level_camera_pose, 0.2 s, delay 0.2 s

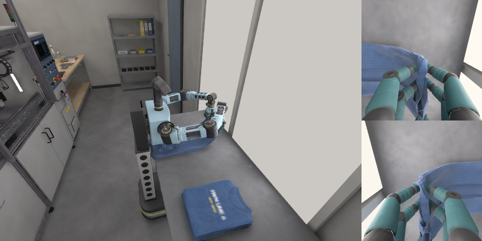R 318 834 1117, 0 100 0, -96 0 -27, 1, tips 18 -6 131, 19 11 131, -19 14 130, -19 -3 131. L 267 834 1272, 0 100 0, 96 0 27, 1, tips 18 7 131, 19 -10 131, -19 -6 132, -19 11 131. Base. Camera 1810, 0 56 83, 100 -1 0
R580709529500600500404500473001t500500500i500500500m500500500r500500500 L567709568500600500596500527001t500500500i500500500m500500500r500500500 B500500500

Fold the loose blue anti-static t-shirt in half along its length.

R573700527504600501404505473000t500527481i500459469m500462473r500537468 L560700566504600501596495527000t500473482i500540469m500541466r500460470
